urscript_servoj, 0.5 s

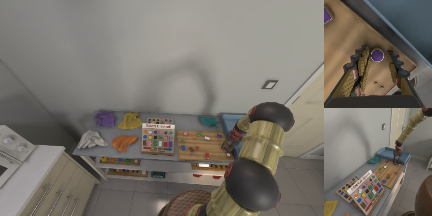R joints 49 26 39 82 0 33 12, 413 -441 835, 0 0 -100, -88 -48 0, 34. Torso joints 246. Base. Camera 57 167 1743, 70 -16 -69, -22 -98 0
servoj([0.8579, 0.4492, 0.6780, 1.4322, 0.0052, 0.5756, 0.2082])
rq_move(190)
set_torso([0.246])
set_base([0.000, 0.000, 0.0000])

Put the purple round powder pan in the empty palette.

servoj([0.8568, 0.4266, 0.6978, 1.4176, 0.0047, 0.5935, 0.2100])
rq_move(216)
set_base([0.000, 0.000, 0.0001])
